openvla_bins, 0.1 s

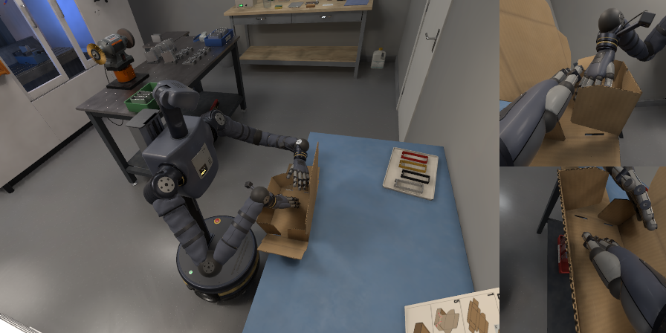R 125 210 1186, 6 77 64, 79 -42 44, 31, tips 56 104 74, 27 142 98, 4 156 98, -17 144 98, -39 123 86. L 193 93 1241, -30 94 13, -6 -16 99, 30, tips 55 -104 74, 27 -144 96, 4 -154 102, -17 -145 97, -40 -122 86. Base. Camera 1783, -12 -73 -67

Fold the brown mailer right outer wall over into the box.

129 125 127 128 128 128 39 128 128 128 128 128 128 128 128 128 128 127 128 128 128 128 128 128 128 128 128 128 78 128 128 128 128 128 128 128 128 128 128 128 128 128 128 128 128 128 128
